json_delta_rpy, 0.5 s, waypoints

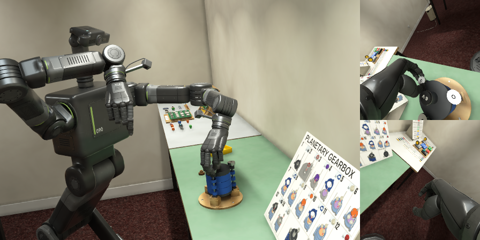R 415 -240 353, 0 0 -100, 70 -71 0, 21, tips 15 22 124, 15 72 126, 6 44 74, -10 40 66, -22 39 59. L 532 9 138, 0 0 -100, 2 100 0, 14, tips 16 -33 123, 23 -62 124, 6 -61 124, -10 -42 56, -21 -41 51. Base. Camera 1139 -1040 628, -55 80 -24, 84 53 -12

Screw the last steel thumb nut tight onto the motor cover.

{"right": {"position": {"x": 0.0, "y": -1.7, "z": -0.5}, "thumb": {"thumb_x": 0.1, "thumb_y": -0.1, "thumb_z": 0.0}, "index": {"index_x": -0.1, "index_y": -0.8, "index_z": 0.0}, "middle": {"middle_x": 0.0, "middle_y": 0.0, "middle_z": 0.1}, "ring": {"ring_x": 0.0, "ring_y": -0.1, "ring_z": 0.0}, "little": {"little_x": 0.2, "little_y": -0.8, "little_z": -0.6}}, "left": {"position": {"x": -1.2, "y": -3.3, "z": -0.1}, "rotation": {"roll": -0.1, "pitch": 0.3, "yaw": -47.8}, "grip": 0.02, "thumb": {"thumb_x": -0.3, "thumb_y": -7.7, "thumb_z": -2.0}, "index": {"index_x": -0.9, "index_y": 3.7, "index_z": -0.7}, "middle": {"middle_x": 0.1, "middle_y": 1.1, "middle_z": -0.3}, "ring": {"ring_x": -0.6, "ring_y": -1.1, "ring_z": -0.6}, "little": {"little_x": 0.0, "little_y": -0.4, "little_z": -0.4}}, "base": {"forward": 0.0, "left": 0.1, "turn_left": 0.0}}
